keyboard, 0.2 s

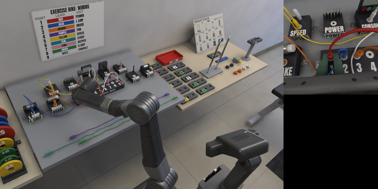R -263 914 954, -40 75 53, 80 1 60, 12. Base. Camera 974, 8 68 73, 99 -12 0

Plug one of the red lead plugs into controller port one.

> a1 f4 x12
